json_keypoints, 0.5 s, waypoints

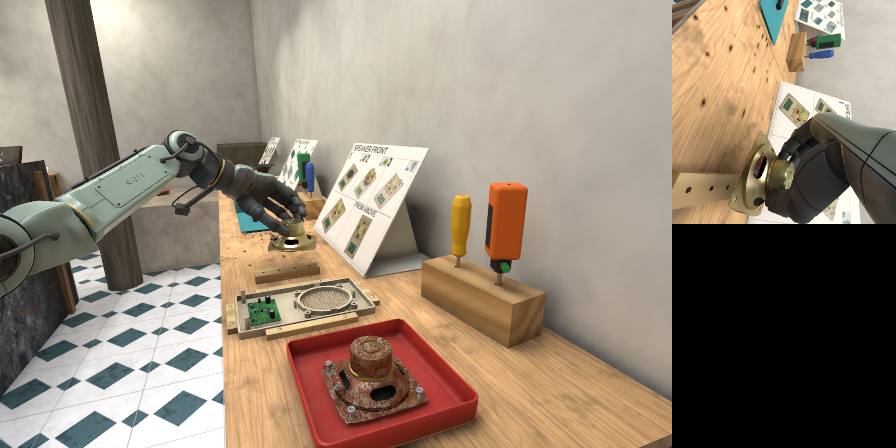R 420 454 107, 72 -19 -67, 26 97 1, 44, tips 20 25 149, 28 87 150, 5 88 150, -16 80 146. Base. Camera 514 -307 310, 1 97 -26, 100 -2 -4
{"arm": {"points": [334.0, 476.6, 187.3, 411.7, 423.6, 106.2, 428.1, 485.0, 106.8], "thumb": [20.4, 25.1, 148.5], "index": [27.7, 87.4, 150.3], "middle": [5.4, 88.0, 150.2], "ring": [-16.0, 80.3, 145.6]}, "base": [0.0, 0.0, 0.000]}

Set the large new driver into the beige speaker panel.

{"arm": {"points": [385.3, 327.4, 178.2, 472.6, 296.7, 98.0, 476.0, 345.7, 98.0], "thumb": [22.5, 64.8, 134.7], "index": [26.9, 61.3, 143.2], "middle": [5.2, 73.0, 145.9], "ring": [-16.0, 80.8, 145.6]}, "base": [0.1, 0.0, 0.000]}
